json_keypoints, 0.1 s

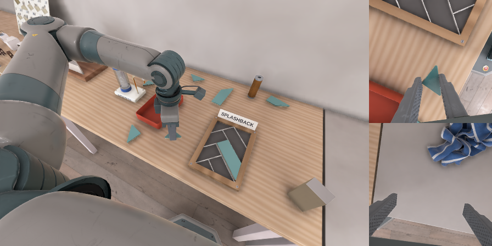R 446 -581 270, 0 0 -100, 0 -100 0, 128. L 406 203 98, 0 0 -100, -89 -46 0, 33. Base. Head 24 52. Camera 123 29 576, 56 25 -79, 41 -91 0
{"right": {"points": [446.0, -580.7, 390.0, 445.7, -506.6, 270.0, 445.8, -654.6, 269.9]}, "left": {"points": [405.7, 202.0, 218.5, 382.3, 190.6, 98.4, 429.1, 214.6, 98.5]}, "base": [0.0, 0.0, 0.000], "head": [0.419, 0.907]}

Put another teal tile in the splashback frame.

{"right": {"points": [445.9, -580.9, 389.8, 445.7, -506.7, 269.9, 445.8, -654.7, 269.8]}, "left": {"points": [399.7, 141.0, 206.8, 390.4, 138.0, 86.8, 409.7, 143.4, 86.8]}, "base": [-0.1, 0.0, 0.000]}
